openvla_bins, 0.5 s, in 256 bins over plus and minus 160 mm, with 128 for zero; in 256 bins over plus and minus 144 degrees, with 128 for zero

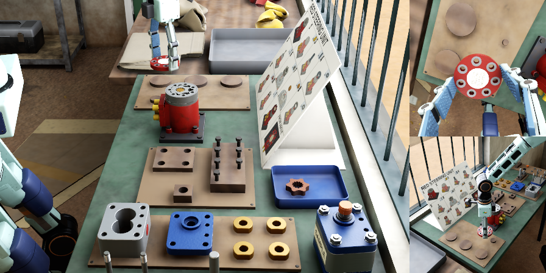R -112 -219 1449, 2 84 54, 56 44 -70, 81. Base. Camera 1527, -2 -85 -53

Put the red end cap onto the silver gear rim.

156 145 23 128 128 128 130 128 128 128
